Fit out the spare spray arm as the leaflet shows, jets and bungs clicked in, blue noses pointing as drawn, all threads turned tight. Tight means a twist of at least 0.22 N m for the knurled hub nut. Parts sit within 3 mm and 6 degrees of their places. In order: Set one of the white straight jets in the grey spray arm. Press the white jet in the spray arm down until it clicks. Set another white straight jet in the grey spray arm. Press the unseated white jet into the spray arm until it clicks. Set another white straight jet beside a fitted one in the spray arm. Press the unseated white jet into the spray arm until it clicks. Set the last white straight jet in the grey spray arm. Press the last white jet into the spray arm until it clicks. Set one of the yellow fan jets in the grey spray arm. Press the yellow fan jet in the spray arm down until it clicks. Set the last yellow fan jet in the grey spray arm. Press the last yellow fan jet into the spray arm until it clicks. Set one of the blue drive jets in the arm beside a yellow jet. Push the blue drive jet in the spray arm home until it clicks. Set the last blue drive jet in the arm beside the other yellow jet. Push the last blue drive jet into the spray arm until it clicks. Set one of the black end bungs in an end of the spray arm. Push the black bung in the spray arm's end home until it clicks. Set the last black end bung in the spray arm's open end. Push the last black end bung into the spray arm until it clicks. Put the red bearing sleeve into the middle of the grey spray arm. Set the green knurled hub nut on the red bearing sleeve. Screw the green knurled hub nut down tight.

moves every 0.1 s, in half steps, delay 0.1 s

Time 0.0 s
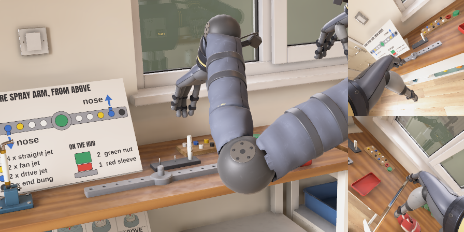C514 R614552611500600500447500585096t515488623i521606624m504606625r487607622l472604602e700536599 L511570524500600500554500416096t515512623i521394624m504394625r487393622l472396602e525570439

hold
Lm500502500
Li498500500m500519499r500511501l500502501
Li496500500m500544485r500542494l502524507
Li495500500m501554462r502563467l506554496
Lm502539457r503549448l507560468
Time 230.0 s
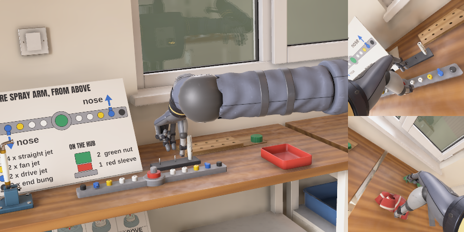C514 R664566628500600500482500598096t515488623i521606624m504606625r487607622l472604602e740550585 L497607583500600500549500413050t515486624i524421626m506420625r490460566l479461559e510550481

L589498562e498504574
L587498566e502506584
L586500570500498500500e508508586
L580498573e515504594
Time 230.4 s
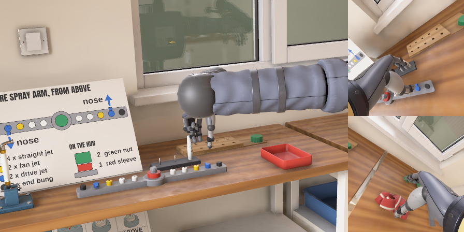C514 R664566628500600500482500598096t515488623i521606624m504606625r487607622l472604602e740551585 L516607597500600500550500413050t515486624i524421626m506420625r490460566l479461559e510551497

L577498576500498500500
L576500577500498500500
L576502580
L573502582501498499500
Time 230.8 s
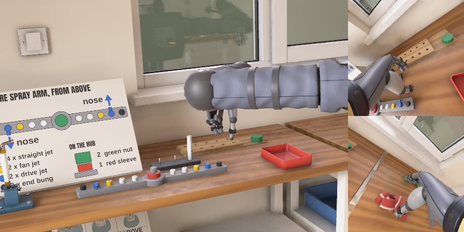C514 R664566628500600500482500598096t515488623i521606624m504606625r487607622l472604602e739551585 L534607613500600500552500414050t515486624i524421626m506420625r490460566l479461559e514553518

L569502584500496500500
L567504585
L564504585500498500500e564500585
L559504585503498500500
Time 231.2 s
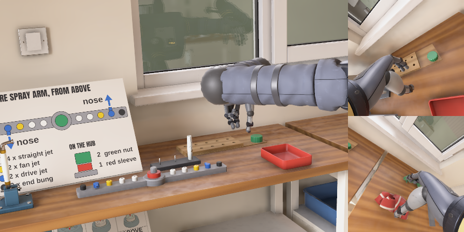C514 R664566628500600500482500598096t515488623i521606624m504606625r487607622l472604602e739551585 L549608632500600499553499415050t515486624i524421626m506420625r490460566l479461559e525555539

L553504579503498500500
L544506566
L533506552500498500500
L518512533
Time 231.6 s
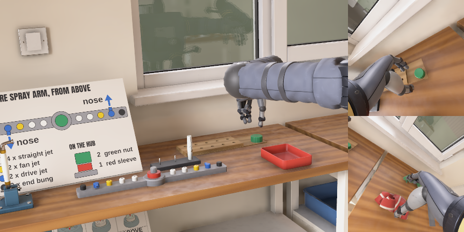C514 R664566628500600500482500598096t515488623i521606624m504606625r487607622l472604602e739551585 L560609649500600499554499416050t515486624i524421626m506420625r490460566l479461559e540555555

L508518517
L503518506
L500512500
L499506499
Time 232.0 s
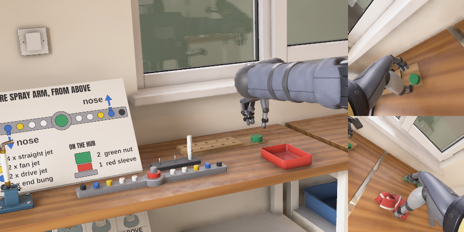C514 R664566628500600500482500598096t515488623i521606624m504606625r487607622l472604602e739551585 L563612654500600499555499416050t515486624i524421626m506420625r490460566l479461559e546557559

L500504500
hold
hold
hold
